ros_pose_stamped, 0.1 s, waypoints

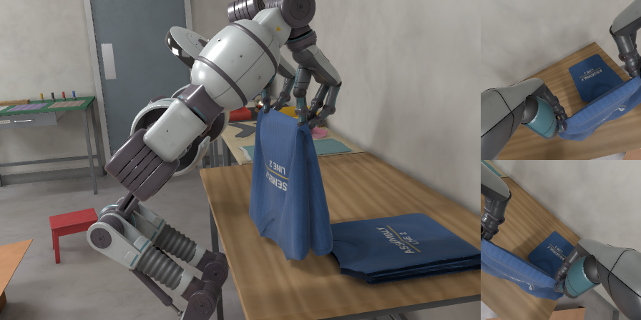R 527 -479 386, -24 -12 -96, 85 46 -27, 0, tips 22 45 154, 30 62 155, 9 62 155. L 426 -297 384, -25 -12 -96, -84 -46 28, 0, tips 22 -47 153, 30 -64 155, 7 -62 153. Base. Camera 540 -1545 608, -16 95 -28, 99 15 -5
right_pose: {position: {x: 0.5274, y: -0.4793, z: 0.3863}, orientation: {x: -0.508, y: -0.851, z: 0.115, w: 0.071}}
right_gripper: {position: 0.0000}
right_thumb: {thumb_x: 0.0218, thumb_y: 0.0447, thumb_z: 0.1542}
right_index: {index_x: 0.0297, index_y: 0.0624, index_z: 0.1548}
right_middle: {middle_x: 0.0091, middle_y: 0.0615, middle_z: 0.1546}
left_pose: {position: {x: 0.4261, y: -0.2970, z: 0.3840}, orientation: {x: 0.852, y: -0.504, z: -0.076, w: 0.118}}
left_gripper: {position: 0.0000}
left_thumb: {thumb_x: 0.0218, thumb_y: -0.0466, thumb_z: 0.1530}
left_index: {index_x: 0.0298, index_y: -0.0643, index_z: 0.1548}
left_middle: {middle_x: 0.0071, middle_y: -0.0622, middle_z: 0.1530}
base: {forward: 0.0000, left: 0.0000, turn_left: 0.000}

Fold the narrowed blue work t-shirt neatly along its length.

right_pose: {position: {x: 0.5272, y: -0.5261, z: 0.3832}, orientation: {x: -0.542, y: -0.831, z: 0.103, w: 0.070}}
right_thumb: {thumb_x: 0.0258, thumb_y: 0.0852, thumb_z: 0.1361}
right_index: {index_x: 0.0282, index_y: 0.0362, index_z: 0.1423}
right_middle: {middle_x: 0.0069, middle_y: 0.0501, middle_z: 0.1481}
left_pose: {position: {x: 0.4416, y: -0.3359, z: 0.3805}, orientation: {x: 0.832, y: -0.540, z: -0.069, w: 0.108}}
left_thumb: {thumb_x: 0.0261, thumb_y: -0.0823, thumb_z: 0.1366}
left_index: {index_x: 0.0281, index_y: -0.0403, index_z: 0.1428}
left_middle: {middle_x: 0.0069, middle_y: -0.0536, middle_z: 0.1482}
base: {forward: 0.0001, left: -0.0002, turn_left: 0.000}
